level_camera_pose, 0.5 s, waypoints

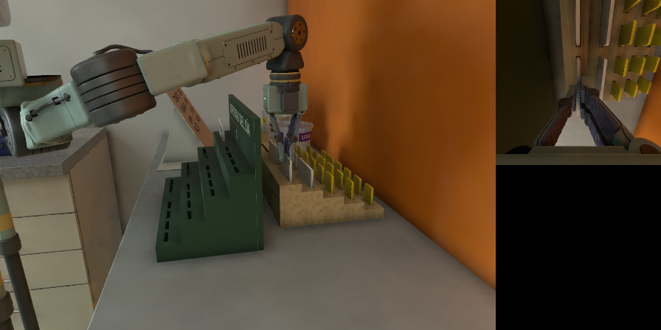R 74 216 768, 0 100 0, 99 0 14, 4. Base. Camera 359, -1 30 95, 100 4 0
R518554442500600500599500514004 B500500500

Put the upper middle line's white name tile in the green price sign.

R517521446500600500594500466000
